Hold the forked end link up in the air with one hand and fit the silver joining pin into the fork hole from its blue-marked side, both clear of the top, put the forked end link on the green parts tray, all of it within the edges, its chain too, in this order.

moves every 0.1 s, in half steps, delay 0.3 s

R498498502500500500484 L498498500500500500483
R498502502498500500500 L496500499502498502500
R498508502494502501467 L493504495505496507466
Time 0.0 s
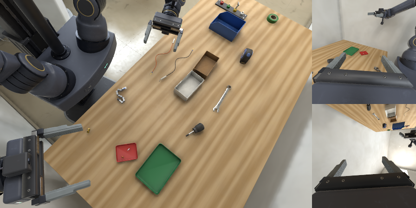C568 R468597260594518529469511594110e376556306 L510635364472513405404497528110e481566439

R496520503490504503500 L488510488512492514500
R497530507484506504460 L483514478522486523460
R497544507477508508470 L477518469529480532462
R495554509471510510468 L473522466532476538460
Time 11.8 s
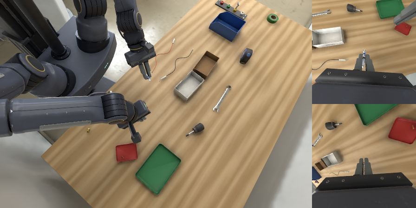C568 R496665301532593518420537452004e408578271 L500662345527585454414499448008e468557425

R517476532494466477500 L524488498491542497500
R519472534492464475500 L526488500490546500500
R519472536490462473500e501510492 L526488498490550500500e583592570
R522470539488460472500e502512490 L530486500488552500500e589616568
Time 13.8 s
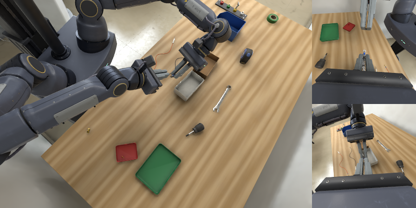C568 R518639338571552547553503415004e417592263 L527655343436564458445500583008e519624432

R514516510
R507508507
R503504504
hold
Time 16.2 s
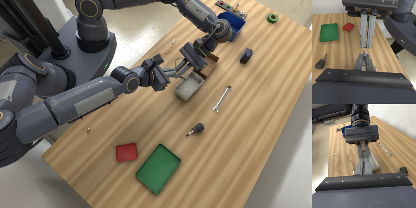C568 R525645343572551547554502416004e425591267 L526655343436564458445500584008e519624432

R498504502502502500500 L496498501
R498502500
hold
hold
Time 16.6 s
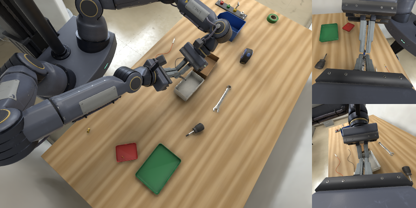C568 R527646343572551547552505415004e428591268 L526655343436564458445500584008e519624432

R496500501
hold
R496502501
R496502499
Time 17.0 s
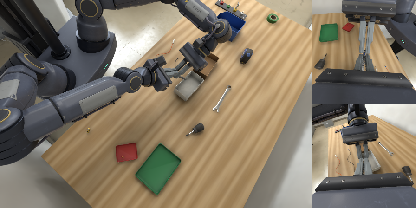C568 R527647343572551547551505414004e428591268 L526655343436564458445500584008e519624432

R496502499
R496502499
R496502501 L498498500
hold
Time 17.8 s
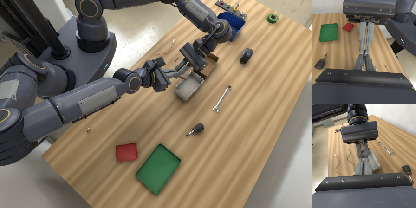C568 R526648343572551547551505414004e427591268 L526655343436564458445500584008e519624432

hold
hold
hold
hold
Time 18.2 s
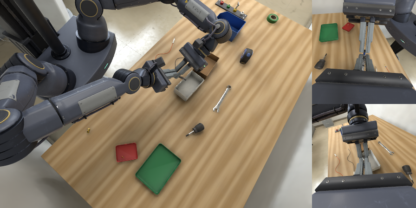C568 R526648343573551547551505414004e427591268 L526655343436564458445500584008e519624432

R496502501
hold
R496502501
R496504501
hold
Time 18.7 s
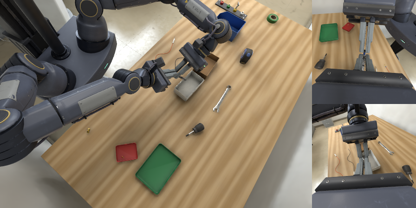C568 R526648343573551547551505414004e427591268 L526655343436564458445500584008e519624432

R496504499500500500510
R496504501500500502506
hold
R496502501
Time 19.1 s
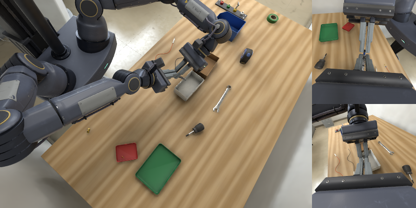C568 R526648343573550547551505414004e427592268 L526655343436565458445500584008e519624432

hold
R498496502
R501492504
R504490501
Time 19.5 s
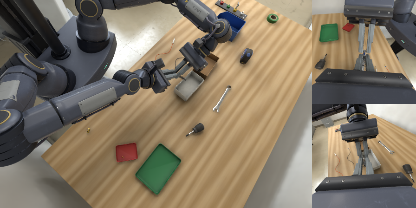C568 R526649343572551547551506414010e427592268 L526654343436564458445500584008e519624432

R506490499
R506496497
R505500493
R501502492
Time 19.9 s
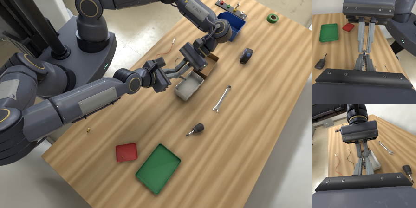C568 R527647343572551547551506414010e428591268 L526655343436564458445500584008e519624432

R497504494
R496504499
R496504499
R494504499
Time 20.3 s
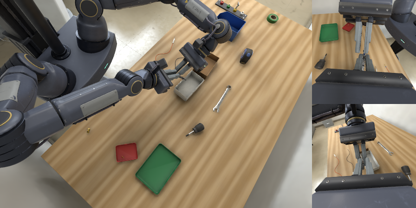C568 R528648342572551547551506414010e428592267 L526655343436564458445500584008e519624432

R493506497
R493506497
R496504499
R496504501
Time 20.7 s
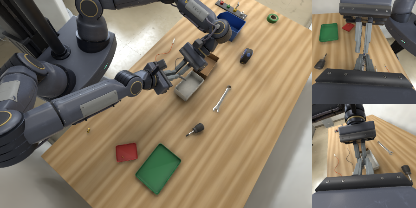C568 R527648341572551547551506414010e427592267 L526655343436564458445500584008e519624432

hold
hold
hold
hold
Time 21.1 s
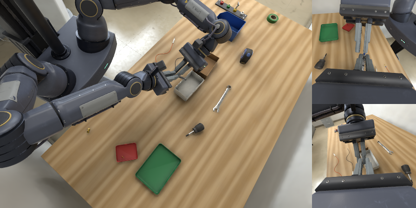C568 R527649341572551547551506414010e427592267 L526655343436565458445500584008e519624432

R496502501
hold
R496500501
R494492499
R489482496
R476474489498502500518
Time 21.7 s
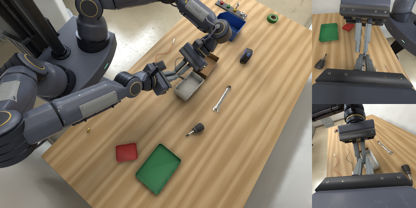C568 R527649341572551547551506414010e427592267 L526655343436565458445500584008e519624432

R461470482496504501500
R442474474490508503530
R422484467487514506500 L497498496
R410494463481518507500 L494498485498498500500
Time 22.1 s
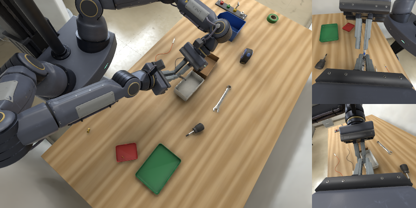C568 R525646340572551546551506414010e424591267 L526654343436564458445500584008e519624432

R401500458479522509500 L489498467498494500500
R396504457477524509500 L484498446496488501500
R394506457477524509500 L481498424496484501500
R399508461479522509500 L476496409494480503500e506526459
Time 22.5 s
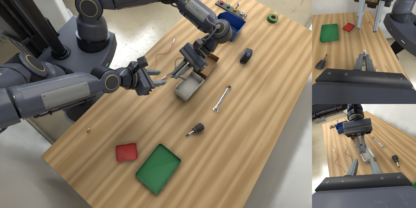C568 R511642333574557535543499410040e408576272 L526654342436564457445500583008e519624431

R408506463481520509500 L472496397492478503500e505530453
R427504471483516509500 L474496395492478503500
R448502479489510506500 L474496395492478503500
R472500490494506503500 L476498396493476505500
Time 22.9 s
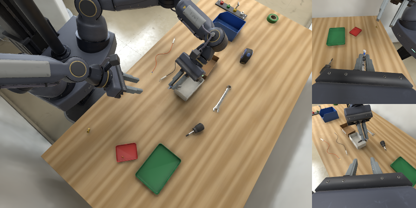C568 R490644324574566512528487405040e387561291 L523654327440562450437501577008e520626425

R487500496 L476498396493476505500
L477496398491478505500
L475494399491478505500
L474494397491478505500
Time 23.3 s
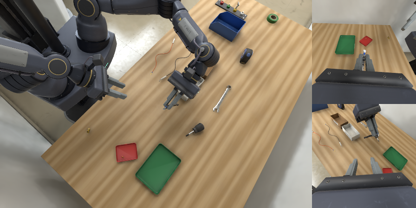C568 R478644319572569500520479404040e375555309 L517654303447557436424502565008e520630411

L474494395491478505500
L474496397491478505500
L474496397491478505500
L477496402491480505500
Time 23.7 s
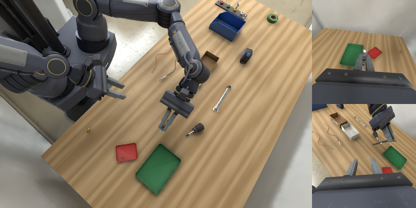C568 R478644319572569500520479404040e375555309 L513653284454551427416502554008e518631402

L481494414493482505500
L483496430493486505500
L489496455494490503500
L494498477
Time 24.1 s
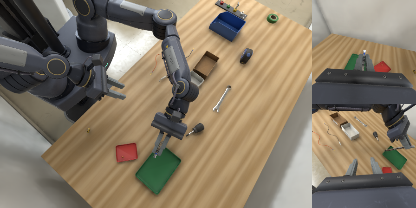C568 R478644319572569500520479404040e375555309 L508653263463545419409501542008e514632388

L497498492498496500500
hold
L500498502
hold
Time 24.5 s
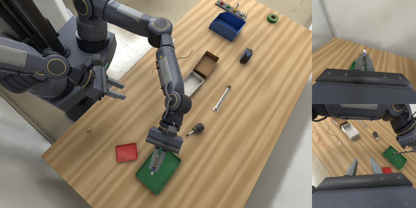C568 R478644319572569500520479404040e375555309 L505652252468541415406500535008e510633379

hold
hold
hold
L498506502
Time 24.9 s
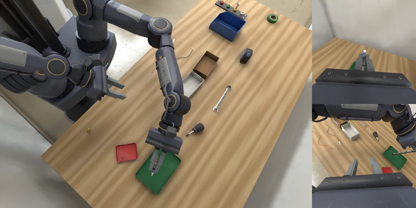C568 R478644319572569500520479404040e375555309 L506652252469541414406500534008e510633379

L498516502e500504498
L500530502
L504540501
L508546501502500500500
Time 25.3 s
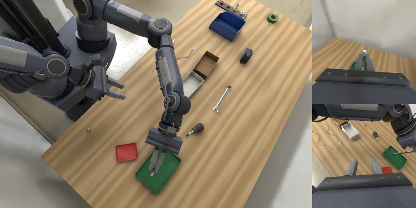C568 R478644319572569500520479404040e375555309 L505653252469541414406500534008e510634379

L514542498504500499500
L519534495506500497500
L523532492508500497500
L525528492508500497500
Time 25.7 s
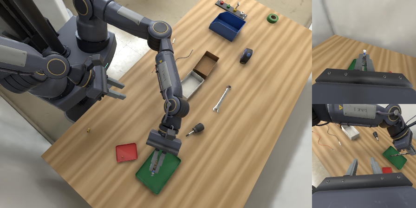C568 R478644319572569500520479404040e375555309 L506661251468541414406500534008e510638379

L523526492510500497500
L521526495509500495500
L518526495509500495500
L514528498510500497500
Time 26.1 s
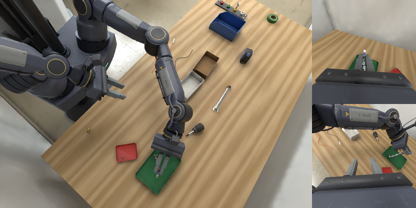C568 R478644319572569500520479404040e375555309 L511668250469545417406500535008e507640374

L510526499510500497500
L508526499510498497500
L502524502509500495500
L499524504511500494500
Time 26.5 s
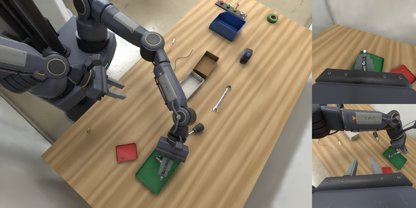C568 R478644319572569500520479404040e375555309 L515674248470552420406500535008e502641368

L495524505513500494500
L491524505514500496500
L487522506514500496500
L483522509515500494500
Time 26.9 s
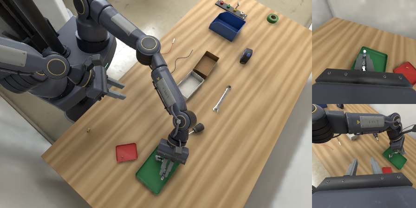C568 R478644319572569500520479404040e375555309 L516680248472560425406500535008e498641363

L479522511517500493500
L477520511517500493500
L476520514519500493500
L474518514519500493500
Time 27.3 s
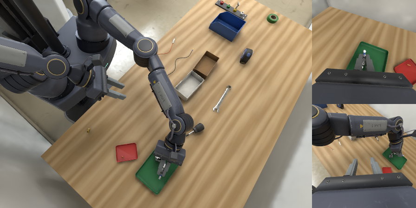C568 R478644319572569500520479404040e375555309 L514685249474567431406500535008e496640361

L474516514519500493500
L479512509513500494500
L485506506509500495500
L493502505
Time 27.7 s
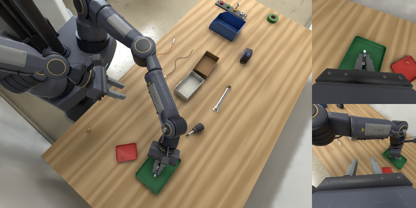C568 R478644319572569500520479404040e375555309 L509690251478577440406500535008e495638359

L497500505502500500500
hold
hold
L498498502500500500510
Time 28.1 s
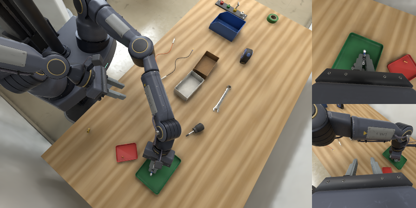C568 R478644319572569500520479404040e375555309 L506692252480582446406500535008e493636358

L498498502500500500507
hold
hold
hold
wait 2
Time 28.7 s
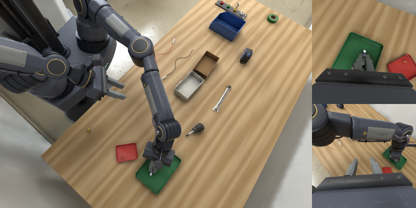C568 R478644319572569500520479404040e375555309 L506692252480582447406500535016e493636358

L501492504
L501486504500500500507
L499476508
L498466512500500500522
